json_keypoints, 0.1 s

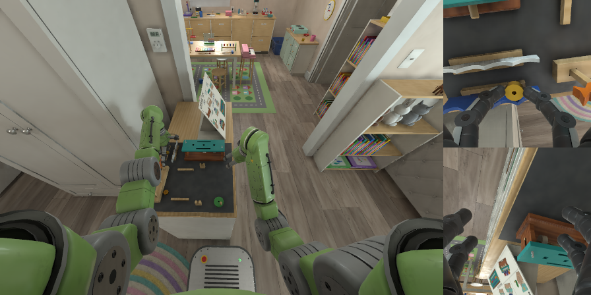R 526 -76 147, 31 13 -94, -38 93 0, 100, tips 18 -58 147, 18 58 147, -18 58 147, -18 -58 147. L 620 307 77, -8 -4 -100, -99 14 7, 126, tips 18 101 127, 18 -102 129, -18 -21 150, -18 15 148. Base. Camera 122 -9 757, 62 2 -78, 2 -100 -1
{"right": {"points": [488.1, -91.8, 260.0, 548.4, -131.4, 146.9, 503.1, -20.3, 147.5], "thumb": [18.4, -57.9, 146.5], "index": [18.4, 58.1, 146.8], "middle": [-18.4, 58.1, 146.8], "ring": [-18.4, -58.1, 146.8]}, "left": {"points": [629.0, 311.9, 196.4, 547.3, 316.8, 82.2, 691.7, 297.0, 71.6], "thumb": [18.4, 100.6, 127.3], "index": [18.4, -102.3, 128.6], "middle": [-18.4, -21.4, 150.5], "ring": [-18.4, 15.1, 148.5]}, "base": [0.0, 0.0, 0.000]}

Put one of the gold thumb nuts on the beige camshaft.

{"right": {"points": [487.9, -92.0, 260.1, 548.2, -131.7, 147.0, 502.8, -20.5, 147.6], "thumb": [18.4, -58.4, 146.4], "index": [18.4, 58.0, 146.7], "middle": [-18.4, 58.0, 146.7], "ring": [-18.4, -57.9, 146.7]}, "left": {"points": [628.6, 310.3, 198.5, 547.0, 315.2, 84.3, 691.4, 295.4, 73.7], "thumb": [18.4, 101.2, 126.6], "index": [18.4, -102.6, 128.4], "middle": [-18.4, -15.0, 149.3], "ring": [-17.4, 10.0, 146.7]}, "base": [-0.2, 0.1, 0.000]}
